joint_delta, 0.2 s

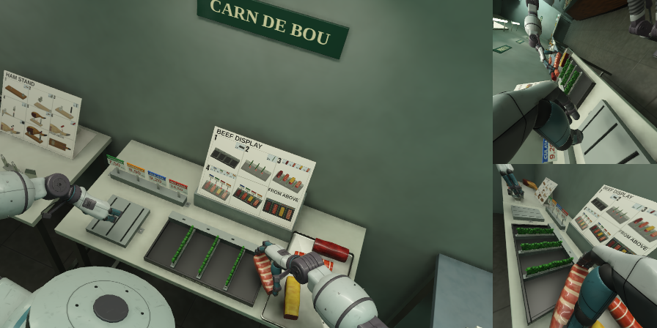R joints 104 61 -107 113 84 -34 12, 620 -166 121, -12 14 -98, 72 69 1, 119, tips 22 -27 145, 30 136 150, 6 136 151. L joints 16 99 -26 114 137 -30 -111, 546 461 144, 50 2 -87, -5 100 0, 23, tips 21 -36 153, 30 -79 154, 6 -79 155. Torso joints 522. Base. Camera -109 -258 1492, 63 20 -75, 41 -90 11

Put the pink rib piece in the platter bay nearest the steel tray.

R488496509540320482739500t498503501i499491503m500494501 L500500499501501500500501t500500500 B500500500
